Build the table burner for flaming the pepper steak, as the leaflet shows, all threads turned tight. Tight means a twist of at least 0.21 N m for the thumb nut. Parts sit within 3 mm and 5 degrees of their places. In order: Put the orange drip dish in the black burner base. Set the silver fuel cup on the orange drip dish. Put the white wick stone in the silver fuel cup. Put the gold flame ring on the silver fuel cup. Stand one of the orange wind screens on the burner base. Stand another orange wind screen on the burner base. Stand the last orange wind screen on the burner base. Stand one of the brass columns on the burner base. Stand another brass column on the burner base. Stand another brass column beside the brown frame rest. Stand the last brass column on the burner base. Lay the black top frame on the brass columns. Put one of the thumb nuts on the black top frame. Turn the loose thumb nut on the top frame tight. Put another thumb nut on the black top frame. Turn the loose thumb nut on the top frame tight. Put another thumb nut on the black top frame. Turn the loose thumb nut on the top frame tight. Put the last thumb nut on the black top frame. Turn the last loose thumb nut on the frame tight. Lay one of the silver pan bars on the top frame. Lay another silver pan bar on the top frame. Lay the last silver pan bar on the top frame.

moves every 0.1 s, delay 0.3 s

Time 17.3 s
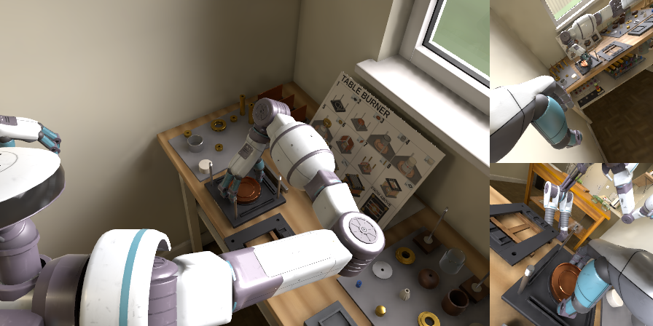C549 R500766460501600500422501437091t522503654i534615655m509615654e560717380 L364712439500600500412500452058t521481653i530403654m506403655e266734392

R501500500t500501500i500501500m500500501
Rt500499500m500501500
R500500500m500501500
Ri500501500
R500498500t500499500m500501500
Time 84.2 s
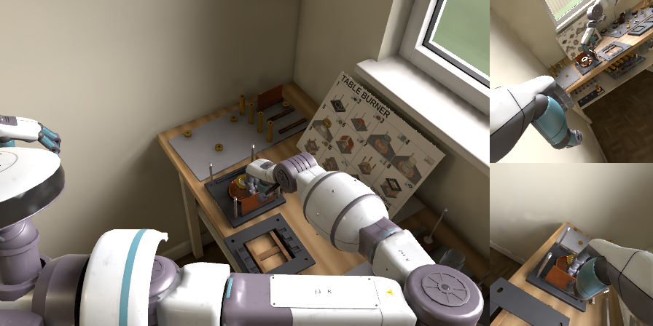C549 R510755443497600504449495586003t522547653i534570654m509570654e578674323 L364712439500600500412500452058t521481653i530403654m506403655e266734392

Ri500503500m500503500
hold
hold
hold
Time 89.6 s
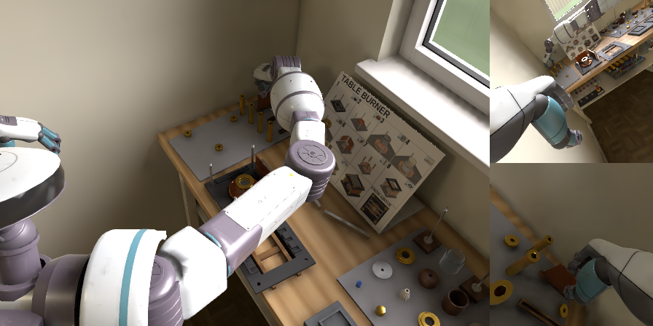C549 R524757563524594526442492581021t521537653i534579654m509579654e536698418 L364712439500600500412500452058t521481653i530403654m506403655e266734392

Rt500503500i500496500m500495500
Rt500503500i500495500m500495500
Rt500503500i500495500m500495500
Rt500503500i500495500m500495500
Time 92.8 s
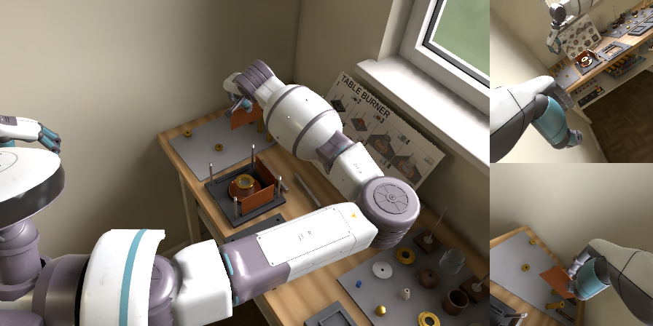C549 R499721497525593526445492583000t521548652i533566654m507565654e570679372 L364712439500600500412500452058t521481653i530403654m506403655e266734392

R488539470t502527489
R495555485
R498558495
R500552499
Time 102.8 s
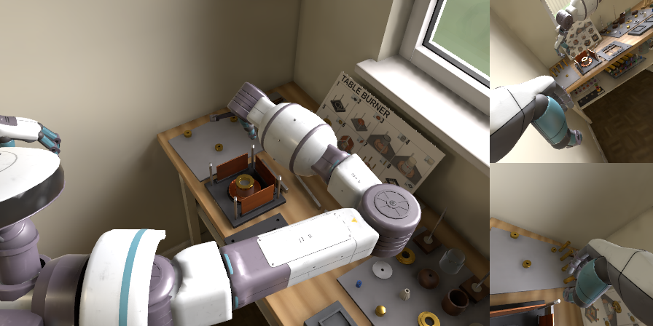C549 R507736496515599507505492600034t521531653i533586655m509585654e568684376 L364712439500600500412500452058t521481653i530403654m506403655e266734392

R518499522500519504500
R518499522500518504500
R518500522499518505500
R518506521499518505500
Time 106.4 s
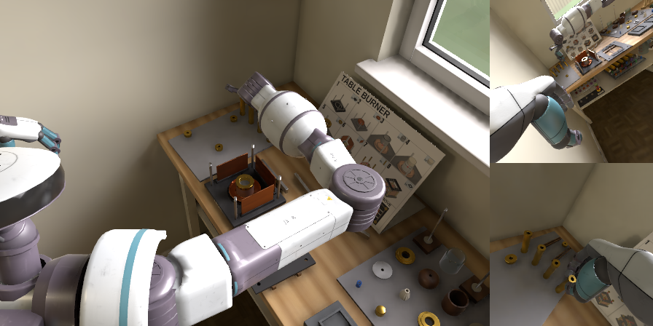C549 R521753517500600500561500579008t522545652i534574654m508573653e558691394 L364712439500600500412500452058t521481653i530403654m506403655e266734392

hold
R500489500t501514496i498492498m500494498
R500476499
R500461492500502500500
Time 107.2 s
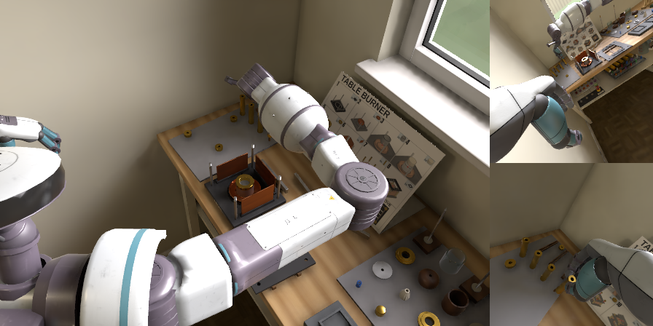C549 R521740514500600500563500578009t522545652i533575655m508574654e560688392 L364712439500600500412500452058t521481653i530403654m506403655e266734392

R503475447499509500500t501514495
R502475447499509500500t501513495
R503474448498509501500t501513496m500494497
R503475448498509501500t501512496i498492497
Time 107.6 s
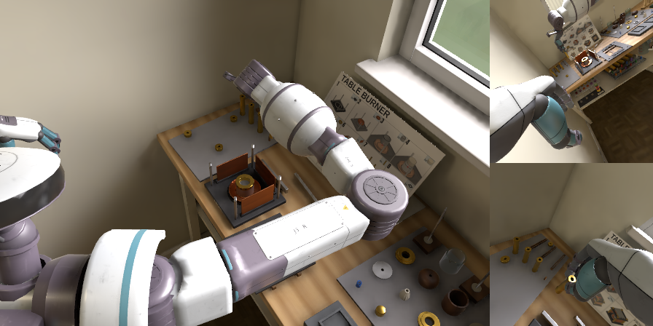C549 R522729496500600501571499571008t522545652i534574654m509574654e567683380 L364712439500600500412500452058t521481653i530403654m506403655e266734392

R503475448498508500500t501513496e511489470
R502475448499508500500e510489470
R503475448499509500500t501514495i498492497e509490470
R502483450498509500500
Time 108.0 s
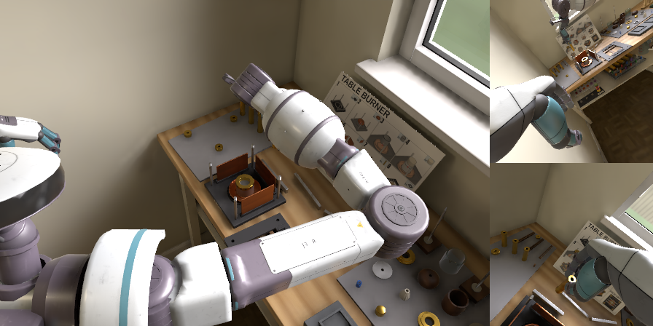C549 R523719475500600501578499562009t522545652i534574654m509573653e572680367 L364712439500600500412500452058t521481653i530403654m506403655e266734392

R502491457498508500500t501515495i498491497m500493497
R501506473
R501516489t501516495
R501515499
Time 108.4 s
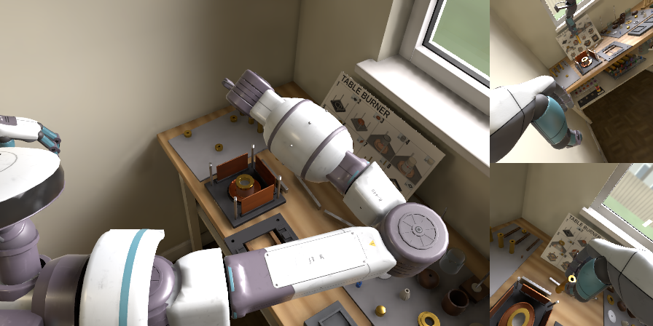C549 R524711455500600501585499553009t522545652i533574654m509574653e575677355 L364712438500600500412500452058t521481653i530403654m506403655e266734392

R500507501
hold
hold
hold
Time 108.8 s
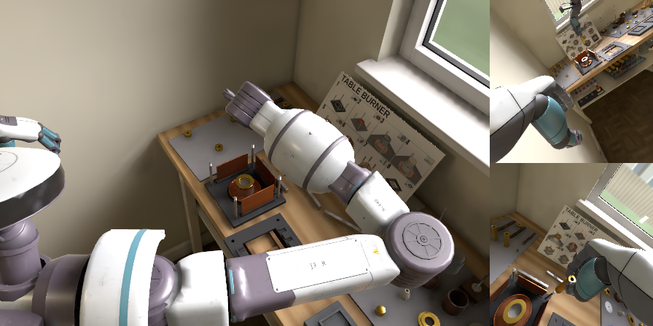C549 R525716453500600500586500551009t522545652i533574654m509574654e576677353 L364712439500600500412500452058t521481653i530403654m506403655e266734392

Rt501514495
hold
R500503500
R501509500501500500500
R502515499
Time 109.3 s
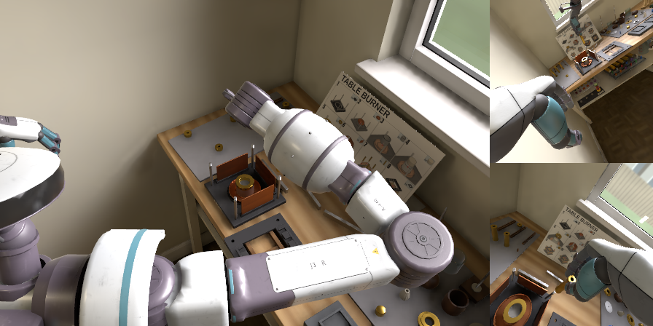C549 R524716452500600500586500551009t522545652i533574654m509574654e576677353 L364712439500600500412500452058t521481653i530403654m506403655e266734392

R503517499501500500500
R502516499501500500500
R502512500
R501508500
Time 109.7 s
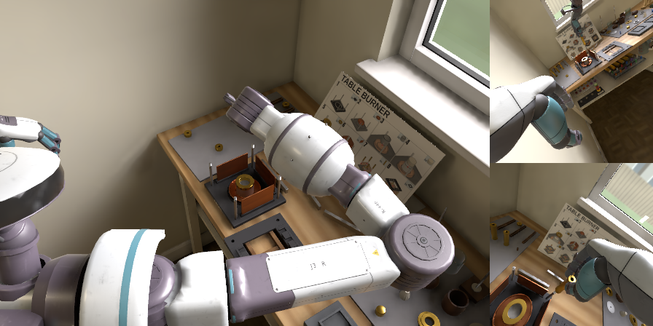C549 R525721452500600500586500552009t522545652i533574654m509574654e576678351 L364712439500600500412500452058t521481653i530403654m506403655e266734392

R500505500
R500504500
hold
hold
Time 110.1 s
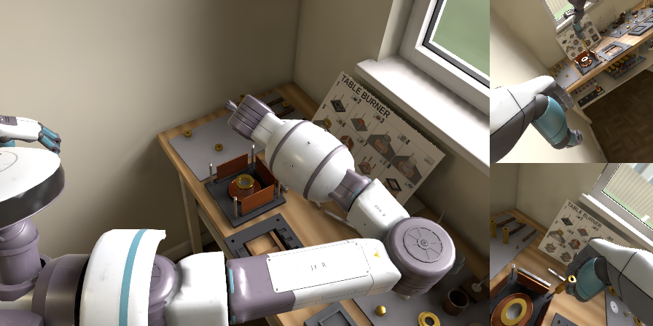C549 R525725452500600501586499551009t522545652i533574654m509574654e576679350 L364712439500600500412500452058t521481653i530403654m506403655e266734392

hold
R500508500501503500500
R500518500501505500500
R500527500500507500500
R500530500500509500500
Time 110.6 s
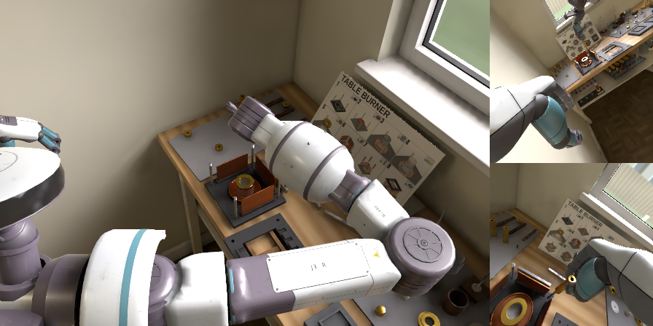C549 R525725452500600501586499551009t522545652i533574654m509574654e576679350 L364712439500600500412500452058t521481653i530403654m506403655e266734392

R500532501500509499500
R500532501500509499500t501516494e498505512
R501528500500508500500
R502522500500506500500
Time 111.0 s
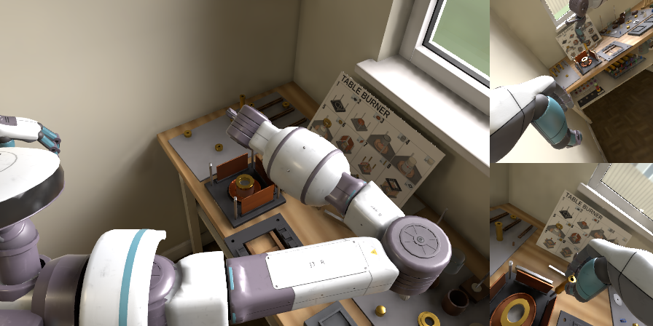C549 R525735452500600502591499542009t521544652i533574654m509573653e575682354 L364712438500600500412500452058t521481653i530403654m506403655e266734392

R502513500
R502505500500502500500t502519494
R502501500500501500500
hold
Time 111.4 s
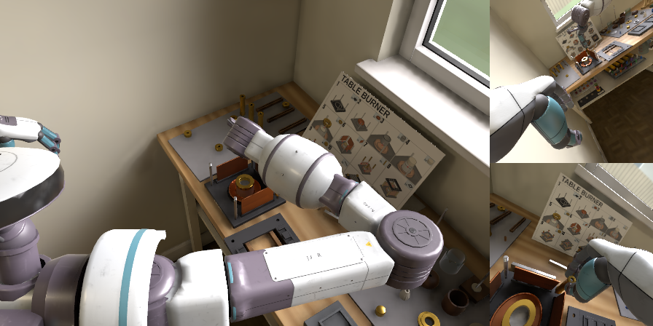C549 R525746452501600502594499533009t521543652i533573654m509572653e575683357 L364712439500600500412500452058t521481653i530403654m506403655e266734392

hold
R502500500t501510497i499496499m500497499
R502499500t500500499i500499500m500499500
Rt500499500i500501500m500501500
hold
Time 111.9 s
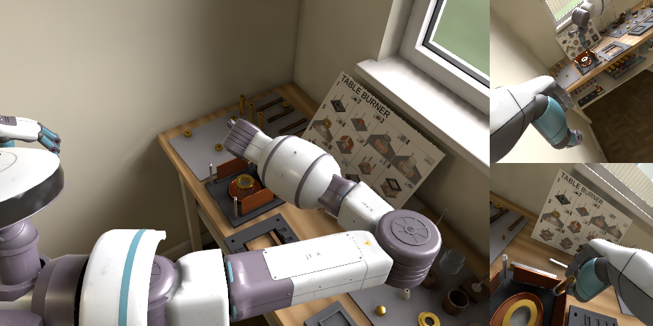C549 R525746452501600502595499532009t522544652i533573654m509573653e575683357 L364712439500600500412500452058t521481653i530403654m506403655e266734392

Rt500501500i500501500m500502500
Rt500501500i500502500m500502500
Rt500499499i500504500m500503500
R500498500
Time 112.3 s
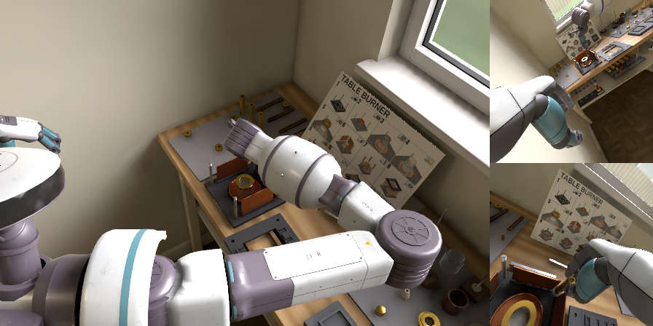C549 R525746452501600502595499532013t522540653i533574654m509573653e575683357 L364712439500600500412500452058t521481653i530403654m506403655e267734392

R500489500t500499499i500501500
R500479502500499500500t500498500i500501500m500503500
R498475515500495500500t500494501i500505500m500506501
R496479530500491500500t500493501i500507500m500508501
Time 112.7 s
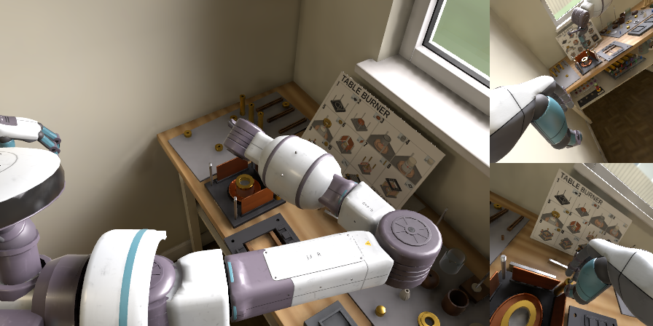C549 R525746452501600502595499532017t522539652i534578654m509576653e575683357 L364712439500600500412500452058t521481653i530403654m506403655e266734392

R494489544499486500500t500494501
R494498552499484500500
R493503555500482500500e491502528
R493502556501482500500t500499500e490501528
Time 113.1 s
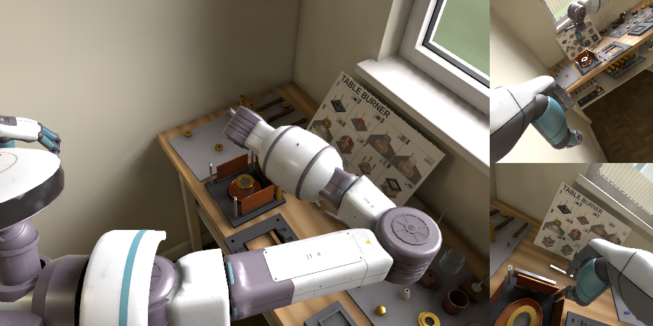C549 R524737460501600502592499540029t521534653i534583654m509583654e573683362 L364712438500600500412500452058t521481653i530403654m506403655e266734392

R493501555501482500500e489502528
R493502555501482500500e488504528
R493504556501482500500e488504527
R493504556502482500500e486504528
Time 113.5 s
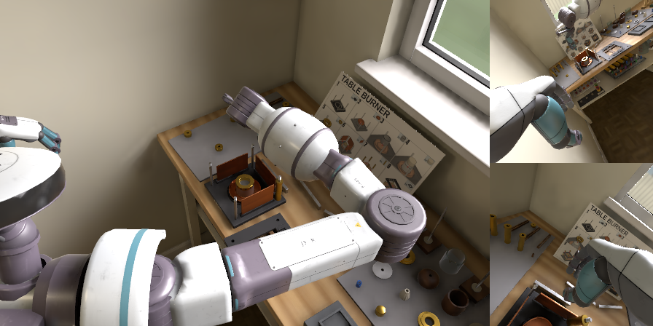C549 R522737482500600500579500561033t521531653i534585654m509585654e569684375 L364712439500600500412500452058t521481653i530403654m506403655e266734392

R493504556502482500500e486504527
R493503555502482500500e483504530
R493503554501483500500e482504530
R494503551501484501500e481505529
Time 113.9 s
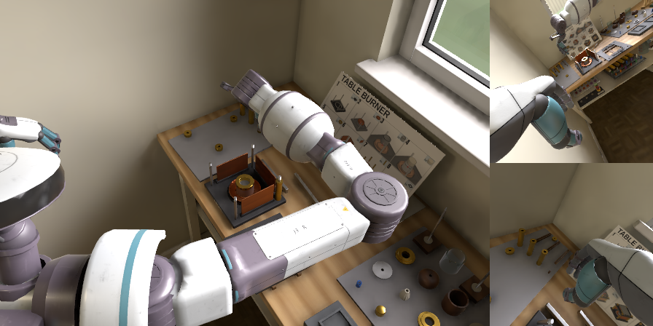C549 R519738504500600499562500578033t521531653i534585654m509585654e563685387 L364712439500600500412500452058t521481653i530403654m506403655e266734392

R495508538501488501500e486506520
R498512523502493500500e492505511
R500510509
R500504502
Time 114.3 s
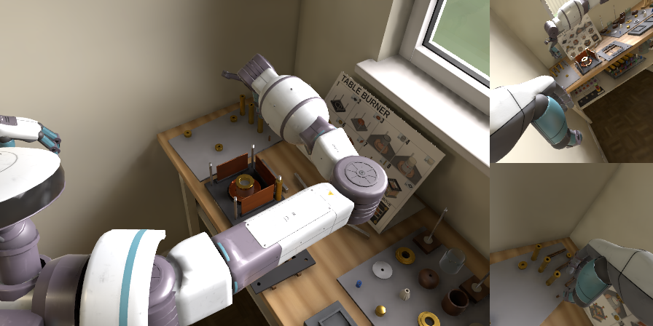C549 R517740525500600499542501591033t521531653i534585654m509585654e556687398 L364712439500600500412500452058t521481653i530403654m506403655e266734392

hold
hold
hold
hold
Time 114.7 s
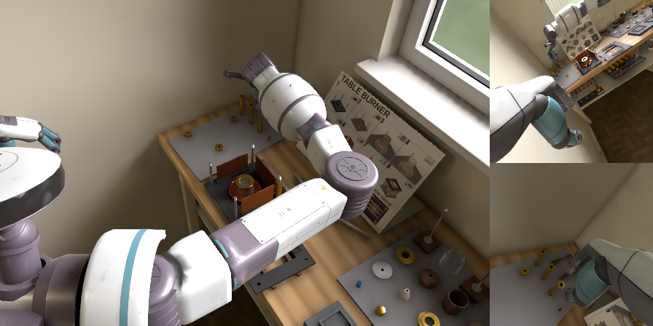C549 R516743529500600500539500592033t521531653i534585654m509585654e555688399 L364712439500600500412500452058t521481653i530403654m506403655e266734392

hold
R495509500499499500500
R490518500
R491525501
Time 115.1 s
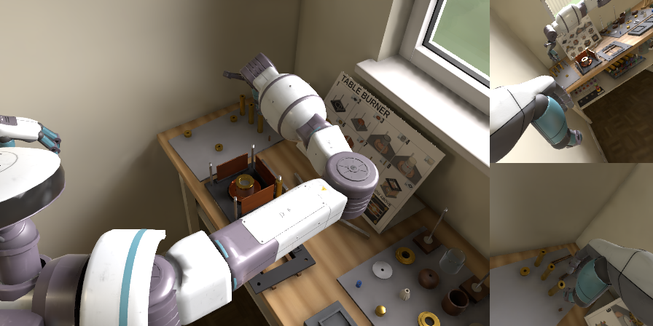C549 R516743529500600500539500592033t521531653i534585654m509585654e555688399 L364712439500600500412500452058t521481653i530403654m506403655e266734392

R497523501
R501515500
hold
hold
